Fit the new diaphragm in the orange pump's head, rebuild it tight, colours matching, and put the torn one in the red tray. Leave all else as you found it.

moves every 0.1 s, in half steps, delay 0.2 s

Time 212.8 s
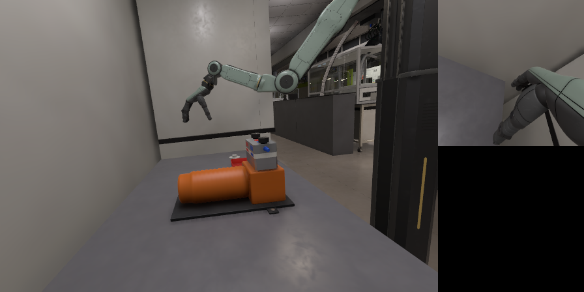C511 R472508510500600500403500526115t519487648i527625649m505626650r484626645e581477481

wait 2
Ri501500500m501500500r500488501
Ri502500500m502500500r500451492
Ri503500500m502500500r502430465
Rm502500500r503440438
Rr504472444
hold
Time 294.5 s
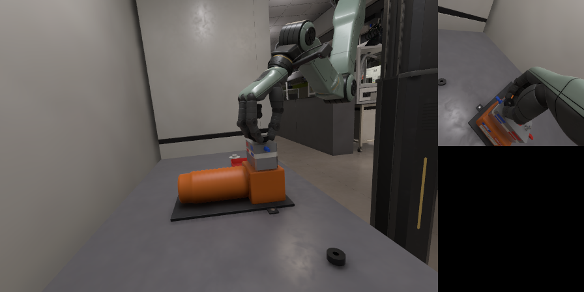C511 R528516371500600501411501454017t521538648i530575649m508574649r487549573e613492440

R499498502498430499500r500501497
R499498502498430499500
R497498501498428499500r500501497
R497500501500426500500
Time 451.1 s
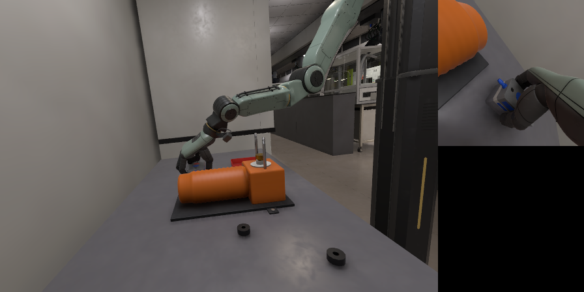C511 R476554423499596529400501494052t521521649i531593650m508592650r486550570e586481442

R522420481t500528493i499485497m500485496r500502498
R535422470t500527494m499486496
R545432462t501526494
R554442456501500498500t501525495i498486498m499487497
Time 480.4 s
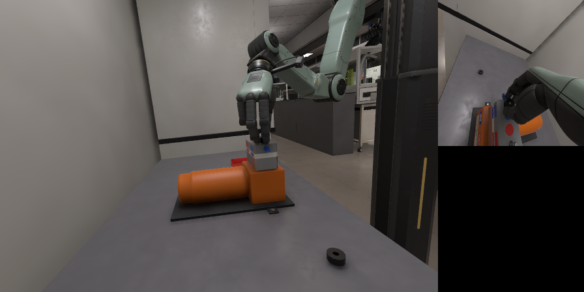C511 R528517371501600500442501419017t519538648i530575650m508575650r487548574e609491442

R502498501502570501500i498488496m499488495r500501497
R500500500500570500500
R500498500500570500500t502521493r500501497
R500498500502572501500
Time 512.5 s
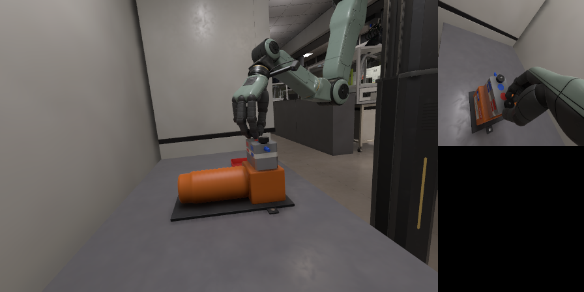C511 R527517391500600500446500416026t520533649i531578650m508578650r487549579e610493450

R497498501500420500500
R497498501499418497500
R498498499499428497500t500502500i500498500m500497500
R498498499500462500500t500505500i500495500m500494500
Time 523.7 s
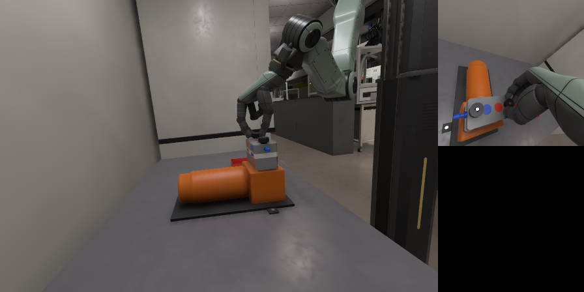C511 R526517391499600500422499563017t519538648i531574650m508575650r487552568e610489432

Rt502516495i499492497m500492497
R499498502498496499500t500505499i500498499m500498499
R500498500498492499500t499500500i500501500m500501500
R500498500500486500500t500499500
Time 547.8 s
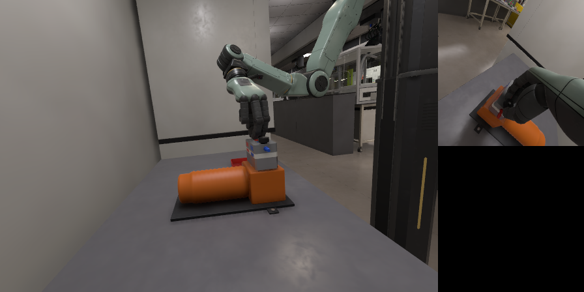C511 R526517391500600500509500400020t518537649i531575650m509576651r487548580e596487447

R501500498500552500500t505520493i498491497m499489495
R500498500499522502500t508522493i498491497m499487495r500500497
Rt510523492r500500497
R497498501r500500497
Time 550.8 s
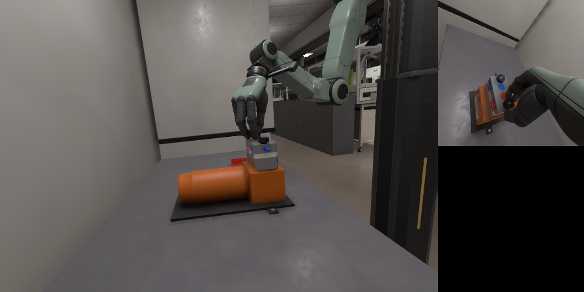C511 R526517391500600500437500422029t515532648i531580649m508581650r487551569e613494450

Rt502500501i499500501r500499506
Rr500499506
Rt501500500r500499505
R500484500t501500500
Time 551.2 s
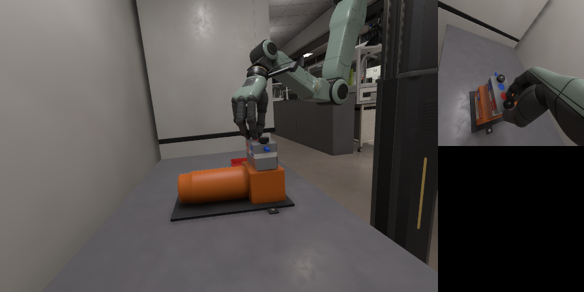C511 R526517391500600500437500422030t518531649i530580650m508581650r487549577e613494450

R500464500r500499501
R501452494500490500500
R502450485500476500500i500501500m500501500
R501456472500458500500t500499500
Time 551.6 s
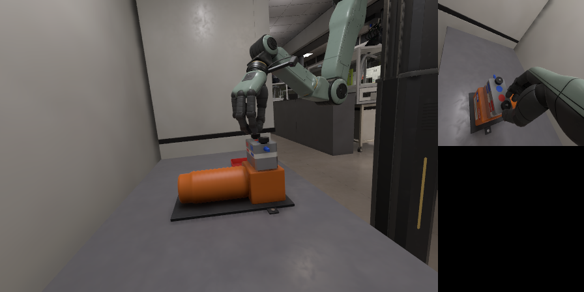C511 R527510391500600499440500420030t519531649i530580650m508581650r487548580e610493449

R500464462500440500500
R502470456500430500500
R501470453500426500500
R503476454501426498500
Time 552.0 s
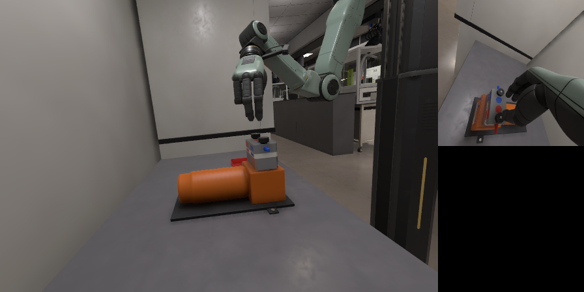C511 R527502383499600500477500403032t519530649i530581650m508582650r487548580e598487444

R502486456499428497500
R503518462498436499500
R502554471498446499500
R501572484500466500500
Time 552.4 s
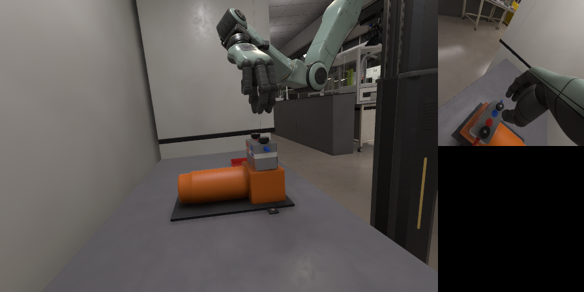C511 R527501374500600500531500405032t519530649i530581650m508582650r487548580e584477435

R501570494500484500500
R502552501
R501532503t500502500i500497500m500499500
R499514502499500502500t500505500i500494500m500495500
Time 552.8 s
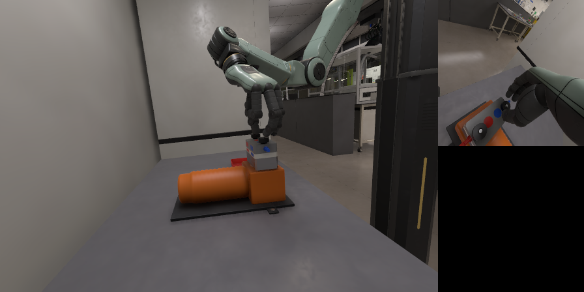C511 R528515371501600500546500411032t519530649i530581650m508582650r487548580e583476434

R500504500t500505500i500493500
Rt500505500i500494499m500495500
Rt500504500i500498499m500495500
Rt500502499i500497499m500499499
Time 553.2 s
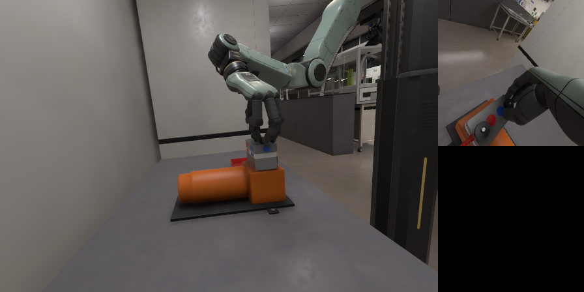C511 R527517371500600500547500412022t519535649i531575651m508577650r487548580e584477434

Rt501511497i499492498m500495498r500500498
Rt502518494i499489497m499493496r500500496
Rt502517495m499492497
Rr500500496
Ri498490497r500500497
Rr500500497
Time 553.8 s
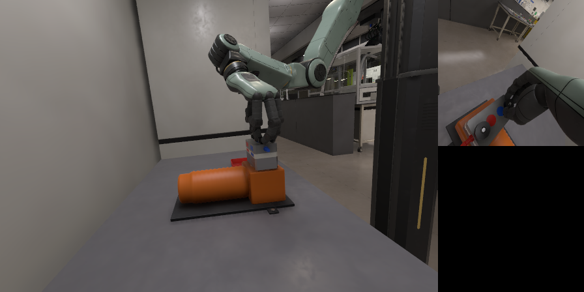C511 R527517371500600500547500411018t519537648i531573650m508575649r487548576e584477434

Rr500501497
R500500500500502500500
R500500500500528500500r500501497
R500500500500562500500
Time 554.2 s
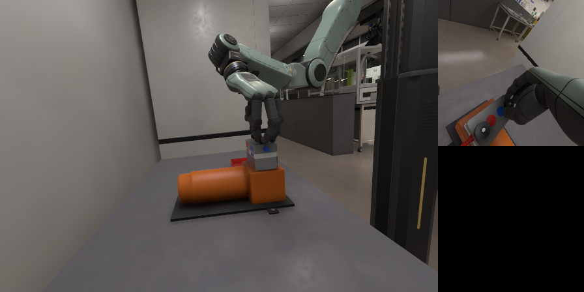C511 R527517371500600500546500411018t519537648i531573650m508575649r487549572e584477434

R502498501500578500500t503518495i498490497m500493497r500501497
R500500500500580500500t504517495
R500500500499578502500t505518495i498490497m500492497r500501498
R500500500499578502500r500502499
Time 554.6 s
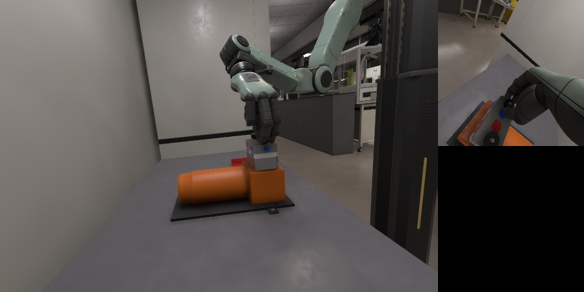C511 R528517371501600500502500400017t517537648i531573650m508575649r487550569e596486440

R500500500502576501500t506517495
R500500500502574501500
R499500502500572500500
R499500502500570500500t507518495
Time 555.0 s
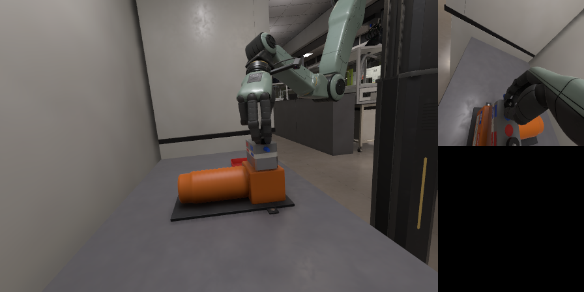C511 R528517371500600500447500415017t517537648i532572650m508576650r487552567e609491442

R499500502502570501500t508519494m500490496
R499500502502570501500
R499500502502570501500t510518495m499490496
R499498502500574500500
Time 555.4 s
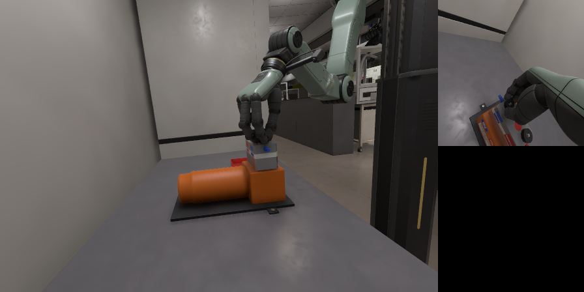C511 R528517371500600500411500454017t515538648i532571650m509576650r487552567e614492440

R500500504500576500500
R500500504502578501500
R500498504503578499500t511514497i498493498m500491497
R500498507503554499500t503506498i499498499m500495498
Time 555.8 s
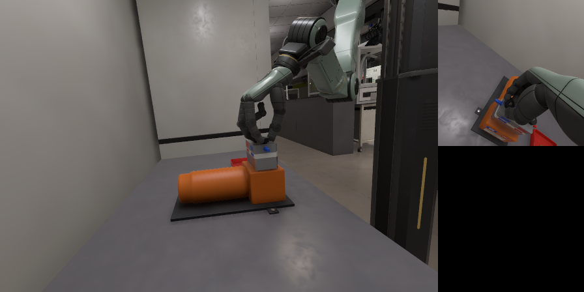C511 R528517370500600499400500507016t515538648i532570650m508577650r487552567e613490431

R501500510t496499500i500502501m500499500
R503500511501502498500i501503500m499499499
R504500509501492498500t496499499i500503500m499500499
R502502508501466498500t498500499
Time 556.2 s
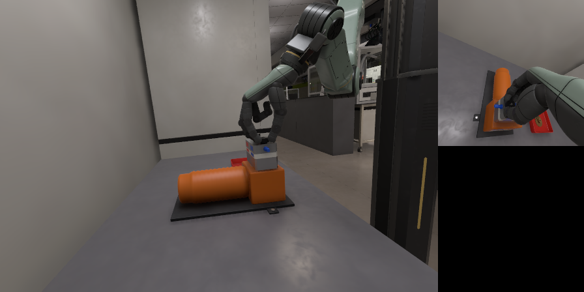C511 R527517370499600500407499537018t517537648i532570650m508578650r487552567e610487426

R500502504501438498500t499498500i499502500m500502500
R500502504501426498500
R502500504500424500500t499498500i500502500m500501500
R502500501498424499500t500500499m500499500
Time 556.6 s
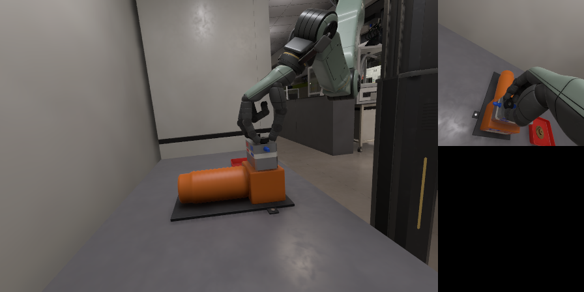C511 R528517371499600500400499506023t514535648i532574650m508579650r487552567e613491434

R500502500498428499500
R500502500498430499500t500501500i500499499
R502500501498430499500
R499498502498430499500i500499500
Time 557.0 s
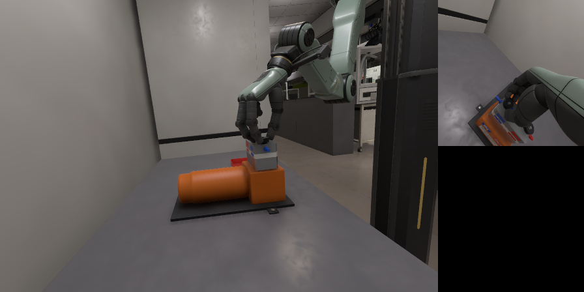C511 R528517371500600500411500454024t514534647i532576650m508579650r487552567e613492441

R499498502498428499500
R499500502498426499500
R498500499498424499500i500498500
R500500500498422499500
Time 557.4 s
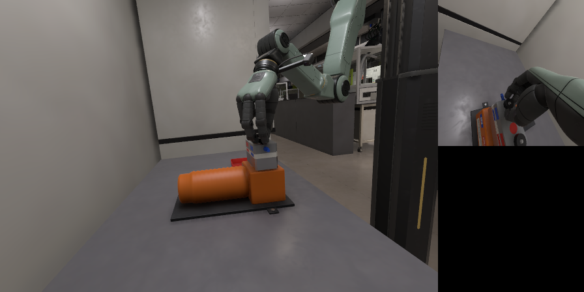C511 R528517371500600500448500415023t514535648i532576650m508579650r487552567e606490442

R499498502498422499500i500499500
R497498501498422499500
R498498499498420499500
R497498501498424499500t505500501i498498500m500499500r500496513
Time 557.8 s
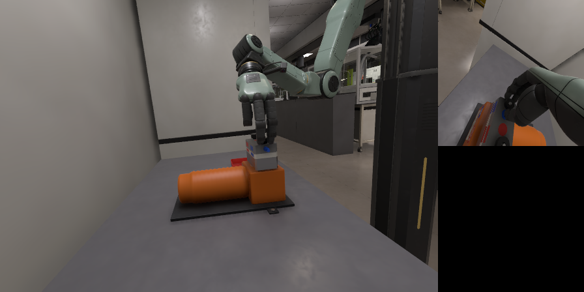C511 R528517371500600500503500400023t514535648i532575650m508579650r487552567e593484438

R499498502500452500500t505504501m500496500
R500498500500488500500i499499500m500495500r500498510
R502498501500526500500t502501500
R502498501500554500500t502508498i499494499m500498499r500500499
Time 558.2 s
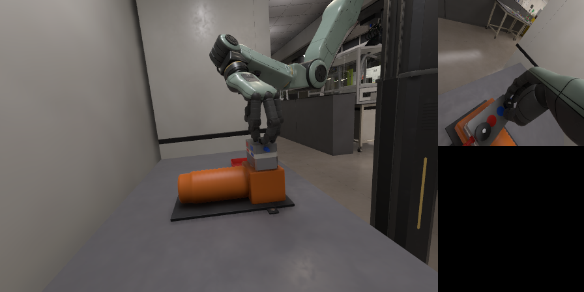C511 R527517371500600500546500411021t518535649i531575650m508576650r487548579e584477434

R502500501500564500500t503517495i498490497m500494497r500500496
R500500500500564500500t503521493i498489496m500491495
R498498499498542499500t504519494r500500496
R497498501499516502500t506516495i498492497m500492496r500500497
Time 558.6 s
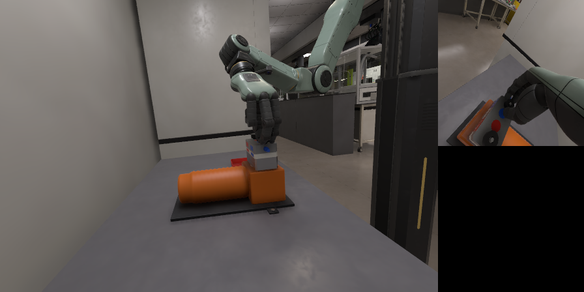C511 R528517371500600500508500400018t516537648i531573650m508576650r487548577e595485439

R497498501499504502500t508520494i498491497m499490496r500500497
Rt508522493i498490497m499488495r500500497
Rr500501497
Rt509523492r500501497
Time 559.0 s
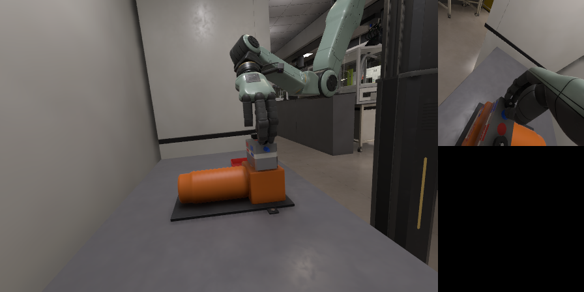C511 R528517371501600500495500400017t515538648i531572650m508577649r487549573e597486440

R496498500500502500500t509522493r500501497
R497498498500518500500
R498498499502538501500t509521493r500501498
R498498499501548503500
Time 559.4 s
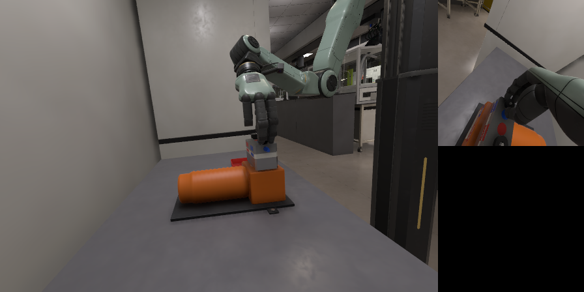C511 R528517371501600500492500400017t515538648i532572650m508576649r487550569e598487440

R496498500499548502500t511520494i497492497r499502499
R494498501499532502500
R494498501502514501500t514519494m499488495
Rt514519495i498494498
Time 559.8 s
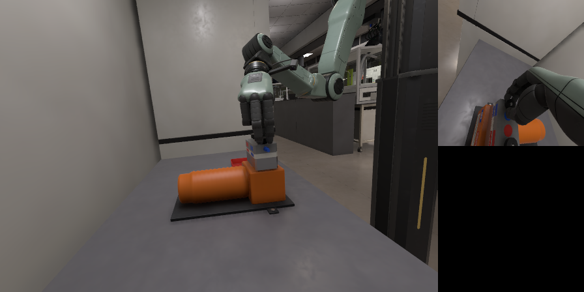C511 R529517371501600499461500408016t512539647i531570649m508578650r486551568e605490442

Rm499487495
R492498502499502502500t508521494m499486495
hold
Rt508519494m499487495
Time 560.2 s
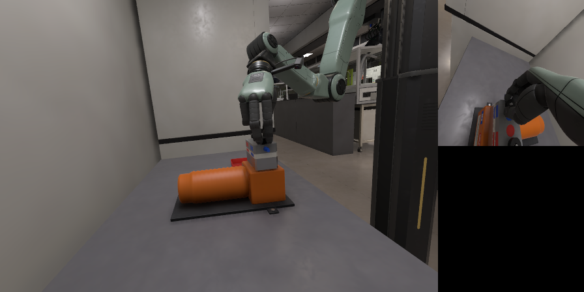C511 R529517371501600500459500409016t518539648i531569649m508578650r486552568e605490442

R492498502t506515495i499496498m499489496
Rt502506498i499498499m500496498
Rt500499500i500501500m501500500
Rm500501500
Rt501499500i500501500
Ri499501500m500501500
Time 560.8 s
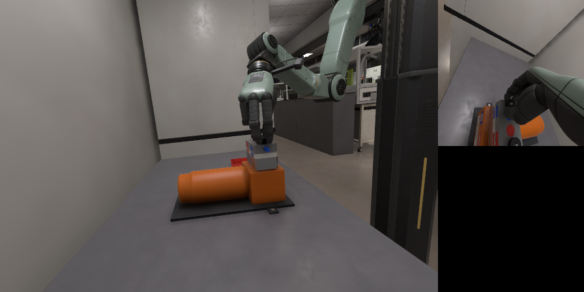C511 R529517371500600499458500409018t517537648i531570649m508579650r486552568e606490442

Rt500498500i499502500m500503500
Rt500496500i499506500m500504500r500499503
Rt500495500i499508500m500502500r501497507
Rt501497500i499508500r501497508
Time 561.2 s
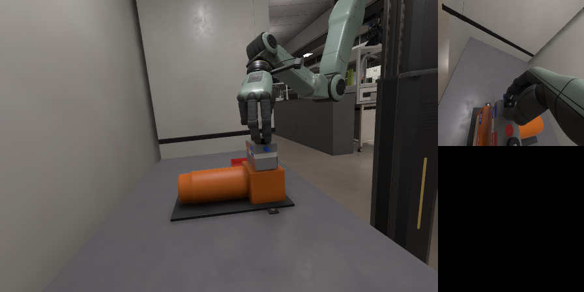C511 R528517371500600499458499409023t518535648i531574650m508581650r486552568e605490442

Ri500504500m500498500r500498508
Ri501500500
Ri500498500r500500503
hold
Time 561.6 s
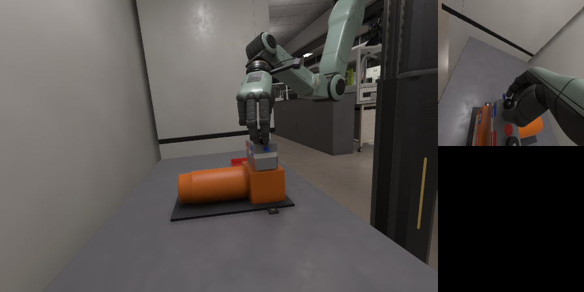C511 R527517371500600499458499409031t519531648i530582650m508581650r486548577e605490442

Rr500500501
R500498500r500500501
R500486500
R500468500
R502450501500502500500
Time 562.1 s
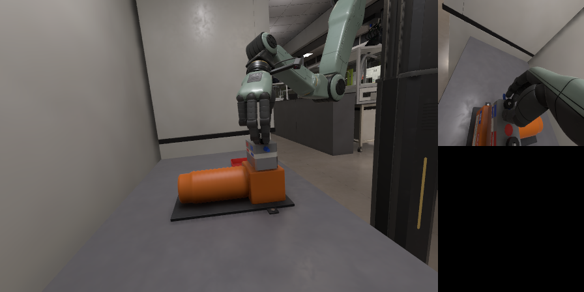C511 R528516371500600500458500409030t519531648i530580650m508581650r486548580e605490442

R507440504500506500500t500498500i500502500m500502500
R522434514501524498500t500495500i500506500m500506500
R538434526501542498500t500491500i500509500m500509500
R553442533500552500500t500490500i500511500m500511500
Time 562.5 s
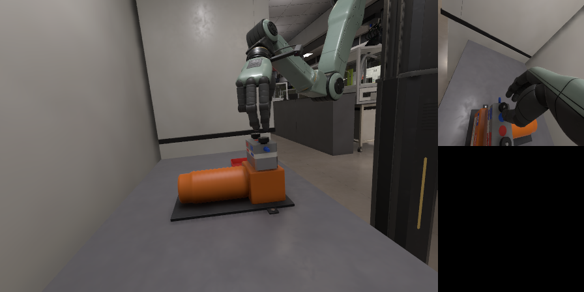C511 R529505372500600499454499411032t519530648i530581650m508582650r486548580e604489440

R556452535500556500500t500489500i500511500m500511500
R546464529501548498500t500489500i500511500m500511500
R531476519501534498500t501491500
R514490508503518499500
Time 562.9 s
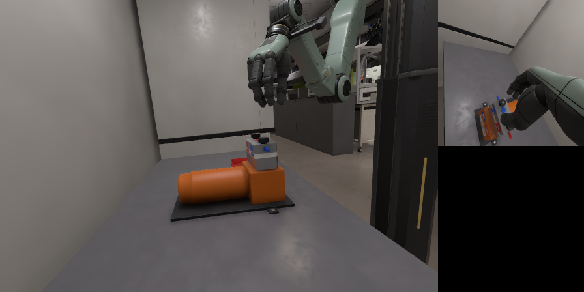C511 R540493379499600499424499436057t519518648i530595650m508595650r486548580e613492441

hold
R500500500
hold
hold
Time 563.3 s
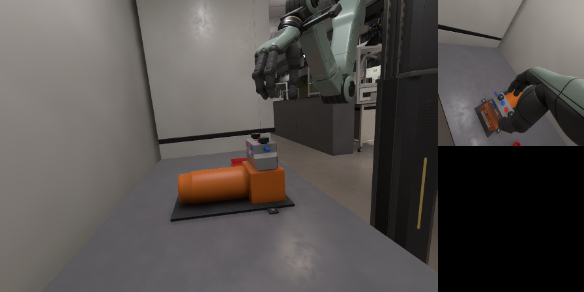C511 R542491381500600500416499445069t520512648i530600650m508600650r486548580e614492441

hold
hold
hold
hold
